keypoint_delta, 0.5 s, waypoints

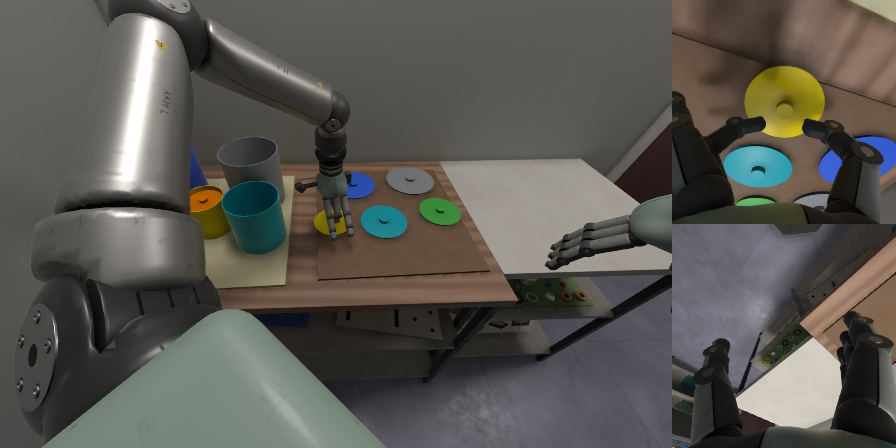R 414 328 211, 0 100 0, -76 0 64, 126, tips 0 -75 145, 23 74 147, 0 74 147, -23 74 147. L -13 509 550, 0 100 1, -28 -1 96, 38, tips 0 29 129, 23 -103 129, 0 -27 131, -23 -103 129. Base. Head 40 45. Camera 563, 0 71 70, 100 0 0

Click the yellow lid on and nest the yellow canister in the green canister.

R500500499500501501500500501 L502518501502501495499500504t500499500i500500500m500501500r500500501 B500500500 E499500
